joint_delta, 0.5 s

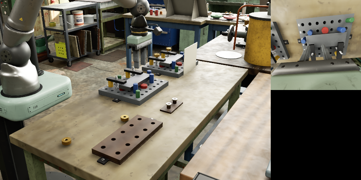R joints -18 23 22 103 -10 55 44, 441 286 101, 0 0 -100, 0 -100 0, 38. Torso joints 462. Base. Camera 1055 -666 483, -51 76 -40, 83 55 -2

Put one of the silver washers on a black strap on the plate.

R567608485344473551409496 B500500500
